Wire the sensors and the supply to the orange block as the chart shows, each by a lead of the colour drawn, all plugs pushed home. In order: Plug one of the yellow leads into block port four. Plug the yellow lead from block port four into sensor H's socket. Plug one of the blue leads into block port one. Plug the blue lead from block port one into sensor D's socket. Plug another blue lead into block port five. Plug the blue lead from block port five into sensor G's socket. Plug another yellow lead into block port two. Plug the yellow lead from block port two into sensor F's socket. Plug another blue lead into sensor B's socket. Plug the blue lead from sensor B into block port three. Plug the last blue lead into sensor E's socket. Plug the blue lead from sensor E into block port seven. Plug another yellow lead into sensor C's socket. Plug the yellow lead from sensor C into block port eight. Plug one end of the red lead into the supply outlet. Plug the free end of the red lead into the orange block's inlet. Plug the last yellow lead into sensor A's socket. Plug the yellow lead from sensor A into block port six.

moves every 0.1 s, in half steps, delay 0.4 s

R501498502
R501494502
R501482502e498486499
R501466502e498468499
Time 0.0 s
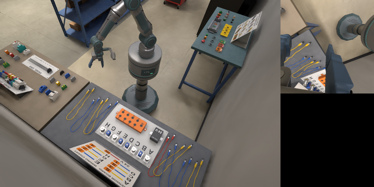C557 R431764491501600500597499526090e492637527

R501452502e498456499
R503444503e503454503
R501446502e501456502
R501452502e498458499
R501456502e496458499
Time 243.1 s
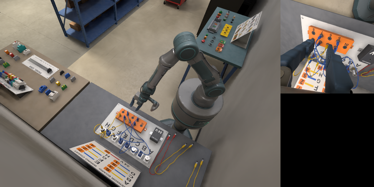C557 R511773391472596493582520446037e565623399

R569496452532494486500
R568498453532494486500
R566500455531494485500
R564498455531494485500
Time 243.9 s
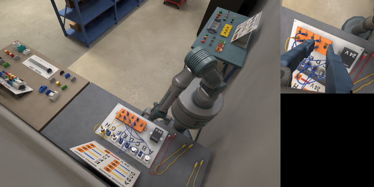C557 R535770373486593533589527463037e575622371

R516500492
R504500500501500497500
hold
hold
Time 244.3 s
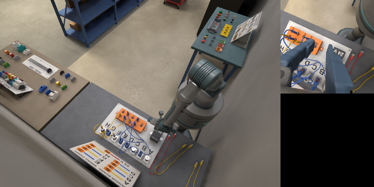C557 R545771366494587549592524468037e577627359

hold
hold
R500498504
hold
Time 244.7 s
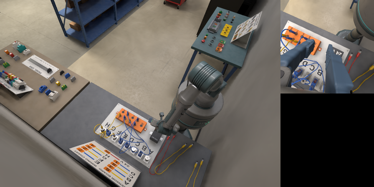C557 R545771366495587549592523468037e577627359

R501498506
hold
hold
R521498488503496498500
R546498472505492497500
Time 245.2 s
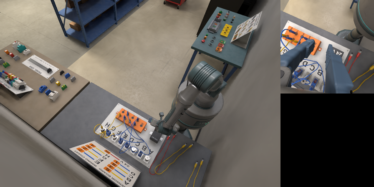C557 R545771366495587549592523468037e577627359

R571496455509498492500
R587496450512510489500
R591498446513518483500
R594498446514522480500
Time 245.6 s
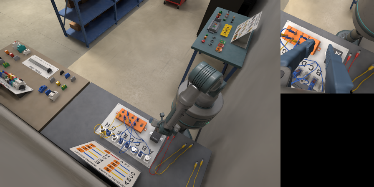C557 R549771363495586551593523471037e580628356

R592502447513524480500
R591508449515526478500
R586518452513528476500
R577524456514528475500
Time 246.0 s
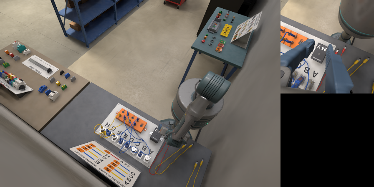C557 R567771352508581558592517464037e586631345

R566532464513528475500
R557538469511528476500
R549542474511528475500
R543544479512528477500
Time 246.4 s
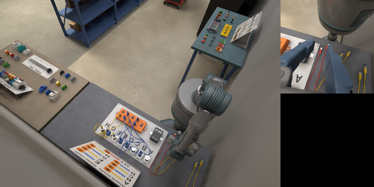C557 R584774342530572563586509449037e586641335

R537544481511528477500
R533544483510530478500
R528546486510530478500
R525548488508528479500
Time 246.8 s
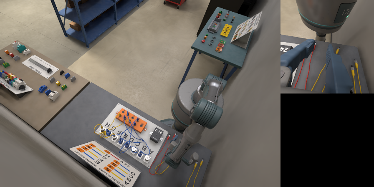C557 R594782336552559562576501435037e581657328

R520548490506516486500
R518542493
R513526497
R506508501499500498500
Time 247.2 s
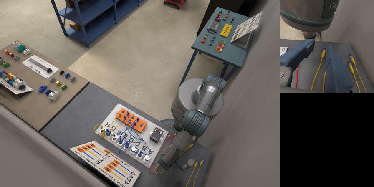C557 R600792332572545553561496421037e573674325

hold
hold
R511510512500500503483
R522522524
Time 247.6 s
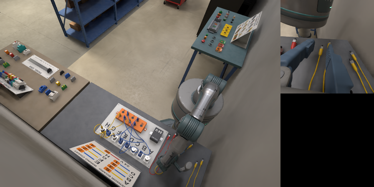C557 R603798331574542552559495420037e573681323

R528528531498500501500
R525528529
R517528520
R507528510
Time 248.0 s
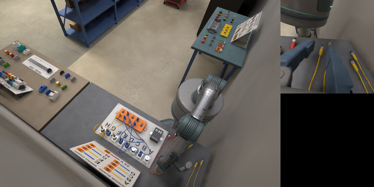C557 R604800333574542552559496420037e573682323

R501522502
R500516503
R500510503
R499508506
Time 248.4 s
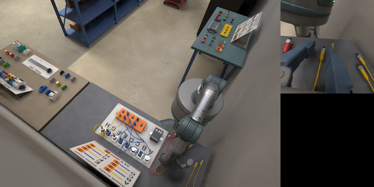C557 R608807336574543552559495420020e573687322

hold
hold
R501502504498498501479
hold
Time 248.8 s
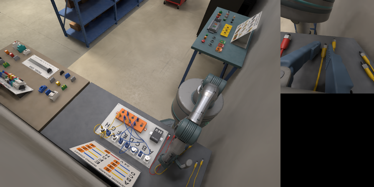C557 R608809336574542552559495420020e572689322

hold
R501502504501500502500
hold
hold
R501496504
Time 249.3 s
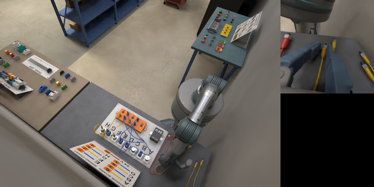C557 R608809336574543552560494420012e573689322

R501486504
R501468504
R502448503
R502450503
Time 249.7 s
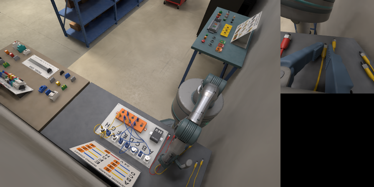C557 R607809336574543552560495420012e573689322

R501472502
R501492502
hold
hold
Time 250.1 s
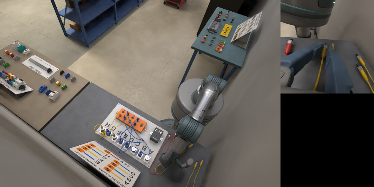C557 R607801337573543552560495420013e573681323

hold
hold
hold
R495474496497500502500
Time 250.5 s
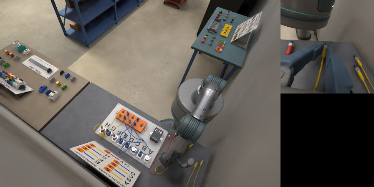C557 R607801337574543552560495420012e573681323

R488446491494500505500
R482420486490498507500
R480408483489496508500
R476400478486492511500
R473400477487492512500
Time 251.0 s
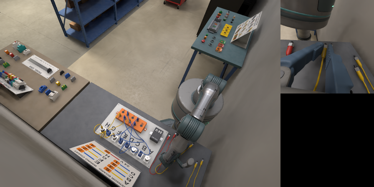C557 R607798336573544552560495420012e574675324

R471400477485492513500
R470402475483492515500
R468402473482492516500
R469404473483492517500
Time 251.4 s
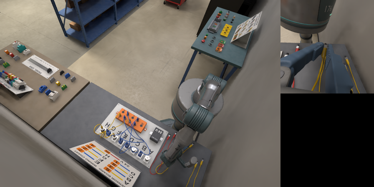C557 R602779332568554550563492423012e579653330

R469402473483492517500
R469402473481492518500
R472402474481494518500
R475400478481494518500
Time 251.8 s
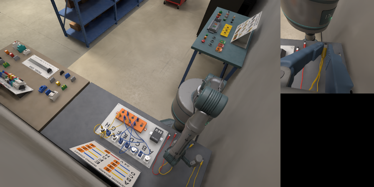C557 R595759326558567545568490427012e588634341

R477398482481494518500
R479396483479494519500
R483396485479492519500
R486396487479492519500
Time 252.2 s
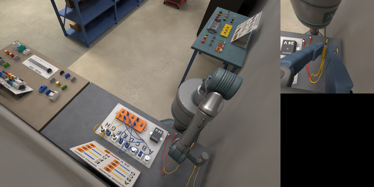C557 R589740320547580538573490432012e597619354

R490396492480494521500
R492394496480494521500
R496392498480494521500
R496392498479494519500
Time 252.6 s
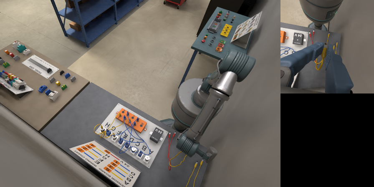C557 R584719316533590527578490438012e607609368

R497392499479494519500
R497396499481494519500
R498414501485496517500
R500434500487498513500
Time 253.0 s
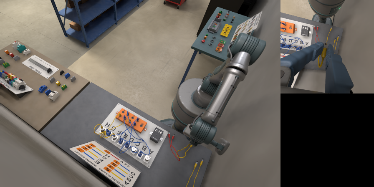C557 R583697314518597515581493442012e618602384

R500444500489498509500
R500444500489498509500
R499444503489498509500
R499446503490498511500
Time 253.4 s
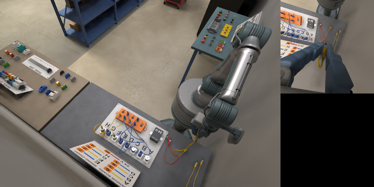C557 R582678314506600502584497446012e625600395

R499444503490498511500
R501444502489498509500
R501444502488500507500
R501444502486500508500
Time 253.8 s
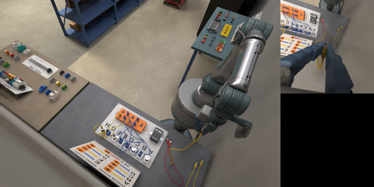C557 R581667313499600495585498447012e628599400

R500444500487500510500
R500444500487500510500
R500444500488500507500
R499448503488500507500
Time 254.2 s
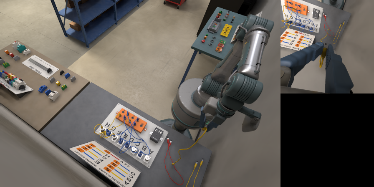C557 R581656313493599487585499448012e631599405

R500466504
R502486503497500502500
R501496502
hold
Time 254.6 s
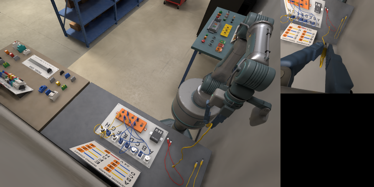C557 R581645312487597479586500448012e633599409

hold
hold
hold
R501498506
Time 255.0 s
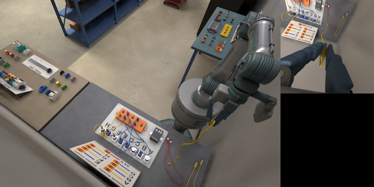C557 R581643312486596476586500448012e633599410

hold
hold
R500496504
hold
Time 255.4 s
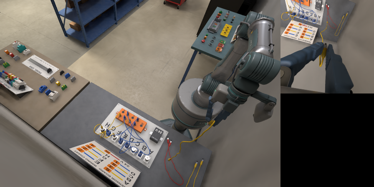C557 R581643312486596476586500448012e633599410

hold
hold
hold
hold
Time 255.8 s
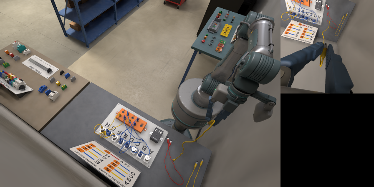C557 R581643312486596476586500448012e633599410

hold
hold
hold
hold
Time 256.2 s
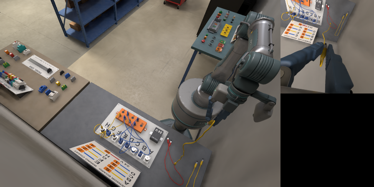C557 R580643312486596476586500448012e633599410

hold
hold
hold
hold
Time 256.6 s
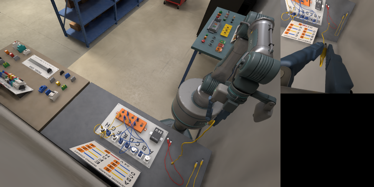C557 R580643312486596476586500448012e633599410

hold
hold
hold
hold
